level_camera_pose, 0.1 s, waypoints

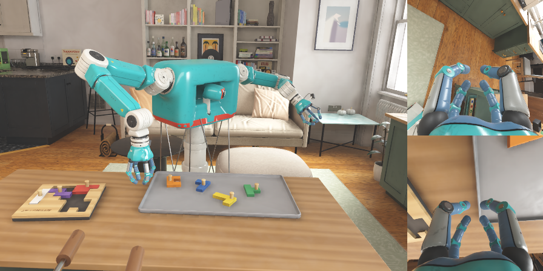R -209 453 1030, 0 100 0, 61 0 -80, 29, tips 0 -21 123, 21 0 123, 0 21 123, -21 0 123. L 573 355 1570, 64 65 -41, 61 -76 -23, 30, tips 0 22 123, 22 0 123, 0 -21 123, -21 0 123. Base. Camera 533, 0 27 96, 100 -2 0
R448613507500600500561500420029t500500500i500500500m500500500r500500500 L643589642564565459561424477030t500500500i500500500m500500500r500500500 B500500500

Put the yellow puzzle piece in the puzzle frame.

R470614507500600500573500432028i499500500r501500500 L643589642564565459562425477030
